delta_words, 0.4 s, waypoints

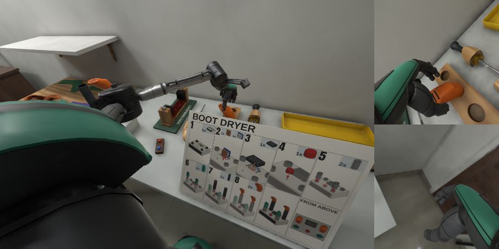R 550 300 -105, -1 100 0, 99 1 16, 68, tips 15 5 124, 23 88 126, 6 88 125, -10 40 66, -21 39 60. L 157 420 570, 0 100 0, -61 0 -79, 62, tips 15 -8 125, 24 -85 126, 6 -85 126, -10 -40 66, -21 -39 59. Base. Head 46 38. Camera 534, -7 68 73, 100 10 0

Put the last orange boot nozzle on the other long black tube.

R right 0t500500500i500500500r500500500l500500500 L down 33 cw 1 close 14t500495500i500508500m500509500r500501500l500500500 B500500500 E499500
